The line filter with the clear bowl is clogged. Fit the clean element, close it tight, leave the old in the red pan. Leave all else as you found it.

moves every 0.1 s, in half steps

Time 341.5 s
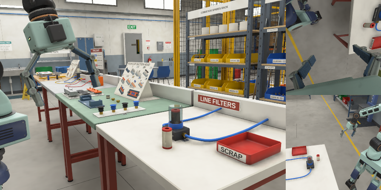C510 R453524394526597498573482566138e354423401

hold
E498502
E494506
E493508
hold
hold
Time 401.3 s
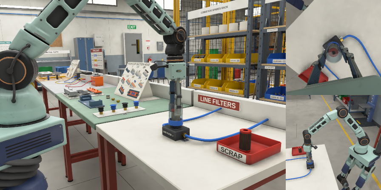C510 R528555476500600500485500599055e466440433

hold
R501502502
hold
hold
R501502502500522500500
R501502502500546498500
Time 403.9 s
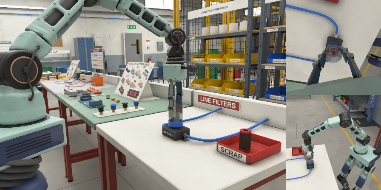C510 R529557475500600500448500415055e453444461

R497496505500600500500
R497496505500602500500e483516535
R496496507500602500500
R496494507500602500500
R498494508502602499500
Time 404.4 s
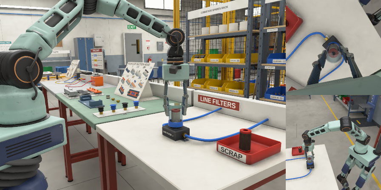C510 R529557475500600500400500495055e449449470

R498494508502598499500
R498494508500586498500
R498494508500568498500
R500494508500540498500
hold
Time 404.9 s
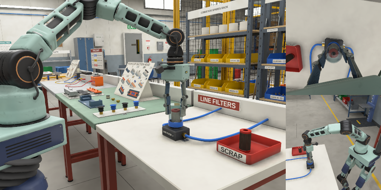C510 R528557475499600500421500562055e447453475

hold
R500500500500500500500
hold
hold
hold
R499496504500494498512
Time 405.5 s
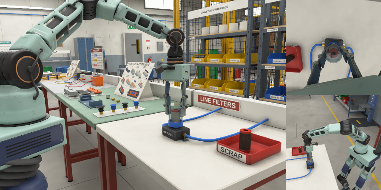C510 R528557474499600500422500563055e448453475

R500494508500488498500
R500494508500476500500
R500500502500458500500
R500502498500432500500
R499500496500412500500
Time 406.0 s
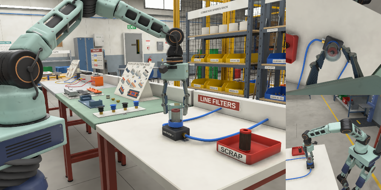C510 R528557476500600500409500541067e448450472

R500500498500400500500
R500500498500400500500
R500500500500398500500
R500502500500400502500
R500502500500400500500
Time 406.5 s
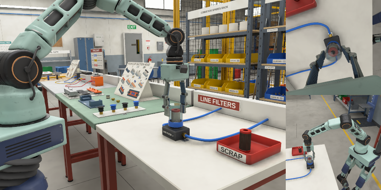C510 R528557476500600500419500442067e452445464

R500502498500400500500
R500500498500400500500e509492480
R500500500500398500500
R500500502500400502500
R500500498498400501500
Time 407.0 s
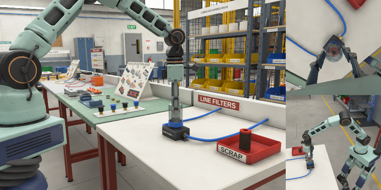C510 R528557476500600500492500400067e455442457

R500502498500400500500
R500502500500400500500
R500500498500400500500
R500500500500398502500
R500502498500398502500
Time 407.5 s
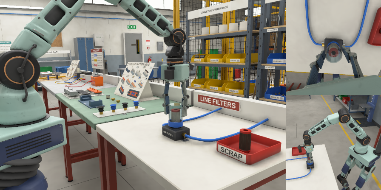C510 R528557476500600500583500444067e458441450

R500502500500400500500
R500500500500402500500
R500500500500402500500
R500502498500418502500
R500502500500438502474
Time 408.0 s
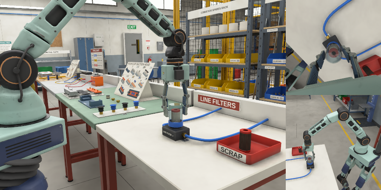C510 R528557475500600500595500530067e462440443

R500500500500468500500
R500500500500498500500
R500500500500526500500
R500500500500550500500
R500500502500576500500
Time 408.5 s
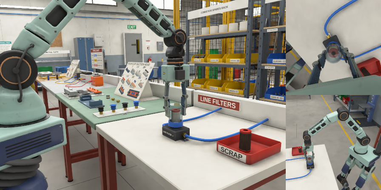C510 R529557475500600500597500525055e462440443

R500500502500594498500
R500500502500604498500
R500500502500606498500e482502533
R500498502500606498500
R500498502499606498500
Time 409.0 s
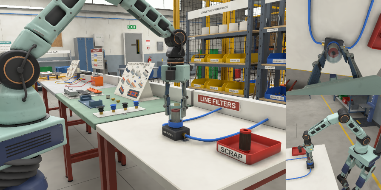C510 R528558475499600500576501435055e458441451

R500498502499606498500
R500498502499606498500
R500498502499606498500
R500498502499606498500
R500498502499606498500
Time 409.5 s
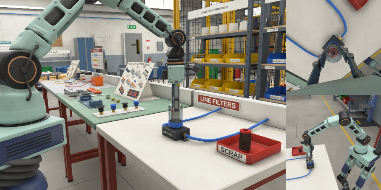C510 R528558475499600501494501400055e455443458

R499498504498606500500
R499498504500606500500
R499496504500606500500e483516535
R499496504500606500500
R499496504500606500500
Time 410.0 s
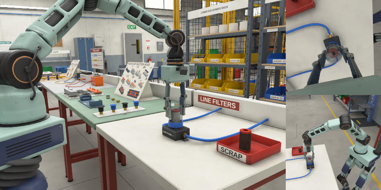C510 R529558475500600500408500461055e451447467

R499496504500606500500
R499496504500606500500
R499496504500606500500
R499496506500604498500
R497496505500588498500
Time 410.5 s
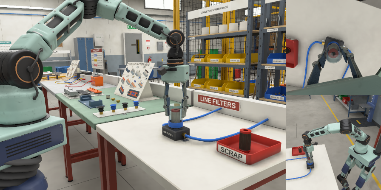C510 R529558475500600500418500557055e448452474

R497496505500570498500e488518524
R497496505500540500500
hold
hold
R500500500500500500500
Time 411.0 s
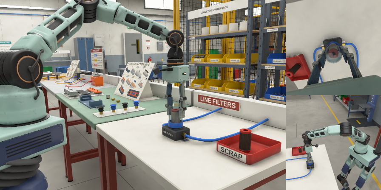C510 R529558475500600500442500581055e447455477

hold
hold
hold
R500500500500500500500
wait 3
R500500500500498500512
R500498502500494500500
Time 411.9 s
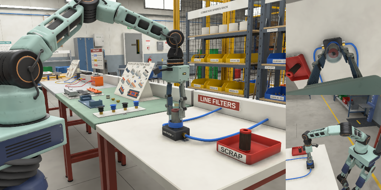C510 R529558475500600500442500581056e447455477

R497496503500490500500
R497496503500476500500
R498500501500458500500
R500500498500430500500
R500500498500406500500
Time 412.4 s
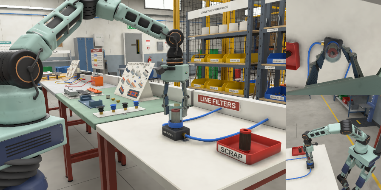C510 R528558475500600500417500556067e448452475

R500500498500396500500
R500500498500392500500
R500500500500392500500
R500500500500394500500
R500500500498394500500e509488478
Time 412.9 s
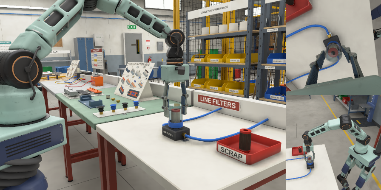C510 R528558475500600500413500451067e451446466

R500500498498394500500
R500500500500392502500
R500500498500392502500
R500500498500394500500
R500500500500394500500
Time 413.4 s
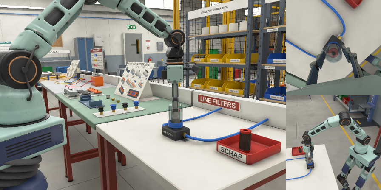C510 R528558475500600500497500400067e454443458

R500500500500394502500
R500502500500394502500
R500502500500394502500
R500500498500394500500
R500500498500394500500
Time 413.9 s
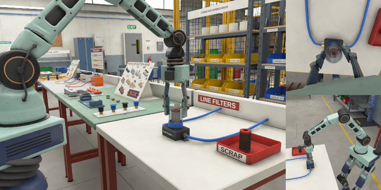C510 R528558475500600500577500437067e458441450

R500500498500392502500
R500500500500394502500
R500500500500398500500e509496481
R500500500500416500500
R500502500500436500474
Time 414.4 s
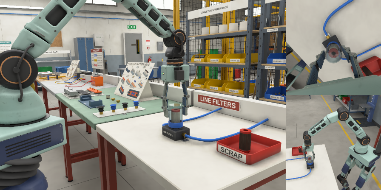C510 R528558475500600500596500527067e462440444

R500502500500468500500
R498500500500498500500
R498498500500526500500
R500500500500548500500
R500500500500574500500
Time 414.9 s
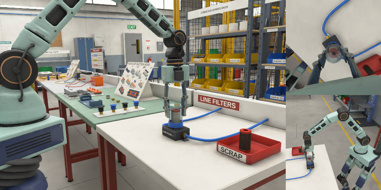C510 R528558475500600500598500522054e461440444

R500500500500596500500
R500500502500606500500
R500498502500606498500
R500498502500606498500
R500498502500606498500
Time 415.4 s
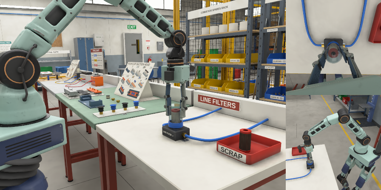C510 R528558475499600500566500425054e458441451

R500498502500604498500
R500498502500606498500
R500498502500606498500e482508533
R500498502499606498500
R500498502499604498500
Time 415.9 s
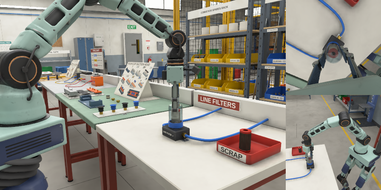C510 R528558475499600500481500402054e455444459

R500496502499606498500
R500496502499608498500
R500496502500606498500
R500496502500604498500
R499496504500606498500
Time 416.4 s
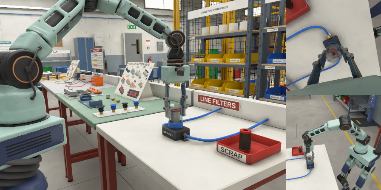C510 R529559475500600500403500474054e451447467

R499496504500606498500
R499496504500606498500e483522535
R499496504500606498500
R499496504500604498500
R499496506500588498500
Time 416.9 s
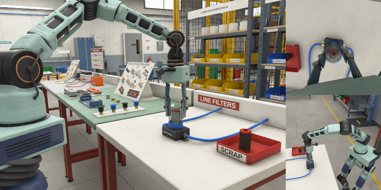C510 R529559475499600500420499560054e448453475

R497494505500570498500
R497494505500540498500
hold
hold
R498500500500500500500
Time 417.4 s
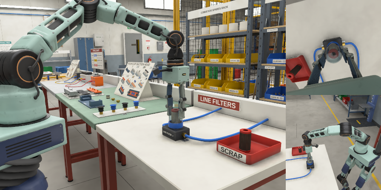C510 R529559475500600500445499583054e447455477

hold
hold
hold
R500500500500500500500
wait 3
R500500500500498500513
R499498504500494500500
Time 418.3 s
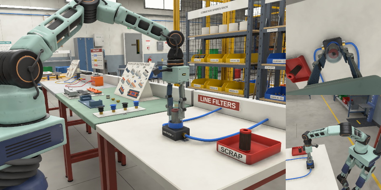C510 R529559475500600500445499583056e447455477

R497496503498490500500
R498496501498476500500
R498500500500458500500
R500502498500430500500
R500500498500404500500
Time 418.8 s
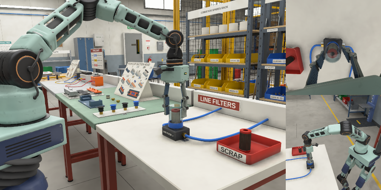C510 R528559475500600500420500560067e448453475

R500500500500394500500
R500500498500394500500
R500500498500392500500
R500500498500392502500
R500500500500394502500e512488476
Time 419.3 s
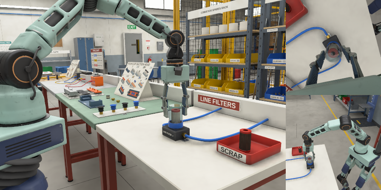C510 R528558475500600500404500472067e451447466

R500500500500394500500
R500500500500394500500
R500500498500392500500
R500500498500394500500
R500500500500394500500
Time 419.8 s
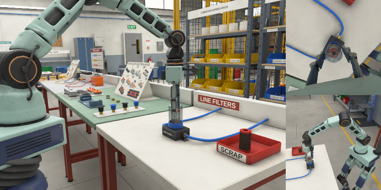C510 R528558475500600500484500401067e455443458

R500500500500392502500
R500500500500392502500
R500502498500394500500
R500500498500392500500
R500500500500392500500
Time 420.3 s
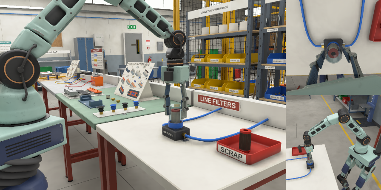C510 R528559475500600500570500428067e459441450

R500500500500394500500
R498502500498392501500
R500500498498394501500
R500500500500414502500
R500500500502440500474e504498491
